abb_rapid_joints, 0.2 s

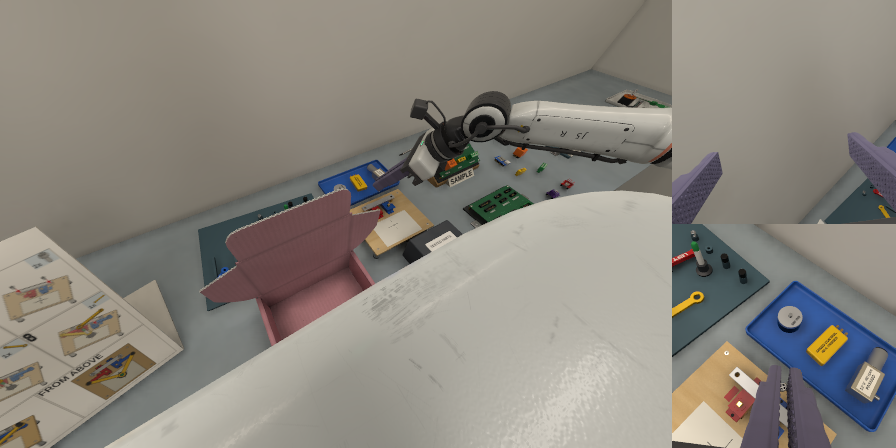R joints 111 95 -122 123 -96 47 -2, 440 -349 102, 48 29 -82, 51 -86 -1, 8. L joints 35 73 28 121 -73 78 -1, 406 295 513, 77 -58 -28, -63 -77 -13, 128. Torso joints 390. Base. Head -30 54. Camera 133 -37 509, 50 -30 -81, -51 -86 0
T_ROB_R: MoveAbsJ [111.4,94.6,-122.4,122.7,-95.7,47.3,-2.4], vmax, fine, tool0;
T_ROB_R: g_MoveTo 7.7;
T_ROB_L: MoveAbsJ [35.4,73.1,28.4,121.4,-72.5,78.2,-0.6], vmax, fine, tool0;
T_ROB_L: g_MoveTo 128.0;
Set_torso [389.9];
Set_base [0.0,0.0,0.0];
Set_head [-30.4,54.2];

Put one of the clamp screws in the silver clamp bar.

T_ROB_R: MoveAbsJ [110.2,99.6,-121.5,122.3,-95.4,48.2,-6.4], vmax, fine, tool0;
T_ROB_R: g_MoveTo 0.0;
T_ROB_L: MoveAbsJ [35.3,73.1,28.4,121.3,-72.6,78.2,-0.6], vmax, fine, tool0;
Set_base [-0.2,0.0,0.0];
